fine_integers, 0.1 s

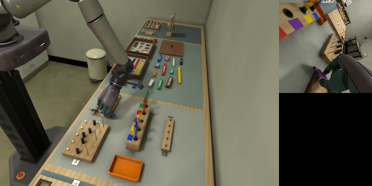R 486 -3 25, -34 0 -94, 0 -100 0, 0, tips 15 36 124, 16 58 125, 7 44 68, -9 40 60, -21 40 54. Base. Camera 752 -544 649, -16 75 -64, 97 25 5
48619,-312,2491,30908,22,-5435,0,1518,3607,12439,1612,5756,12547,659,4415,6778,-935,3990,5983,-2113,3957,5435,0,0,0

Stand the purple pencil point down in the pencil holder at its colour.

48553,-342,3074,30926,25,-5382,25,1620,4805,12039,1809,4709,12140,657,4414,6558,-1035,3994,5768,-2097,4000,5366,-1,-12,-1
